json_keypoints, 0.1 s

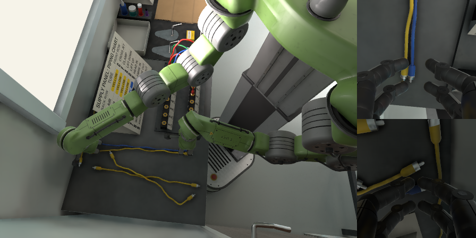R 629 -301 844, -3 -25 -97, 61 -77 18, 3, tips 18 -9 146, 18 9 147, -18 9 146, -18 -9 146. L 304 -54 866, 4 -3 -100, -60 -80 0, 22, tips 18 19 147, 18 -19 147, -18 -19 146, -18 19 146. Base. Camera 500 122 1776, -25 -30 -92, -81 59 3
{"right": {"points": [632.9, -270.9, 960.2, 622.1, -291.8, 841.9, 636.1, -309.4, 846.0], "thumb": [18.3, -9.4, 146.4], "index": [18.4, 9.4, 146.8], "middle": [-18.4, 9.2, 146.3], "ring": [-18.4, -9.0, 146.4]}, "left": {"points": [299.9, -50.4, 986.2, 292.0, -70.8, 866.4, 316.9, -37.6, 866.3], "thumb": [18.4, 19.0, 146.7], "index": [18.4, -18.6, 146.9], "middle": [-18.4, -19.1, 146.4], "ring": [-18.4, 19.0, 146.3]}, "base": [0.0, 0.0, 0.000]}

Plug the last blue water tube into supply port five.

{"right": {"points": [630.3, -269.5, 975.6, 619.8, -289.5, 857.2, 635.4, -306.0, 860.9], "thumb": [18.4, -9.5, 146.4], "index": [18.4, 8.7, 146.4], "middle": [-18.4, 9.6, 145.9], "ring": [-18.4, -9.6, 146.2]}, "left": {"points": [299.8, -50.5, 986.2, 292.0, -70.8, 866.4, 316.8, -37.8, 866.3], "thumb": [18.4, 18.6, 146.9], "index": [18.4, -18.4, 146.8], "middle": [-18.4, -19.2, 146.3], "ring": [-18.4, 19.1, 146.2]}, "base": [0.3, 0.0, 0.000]}
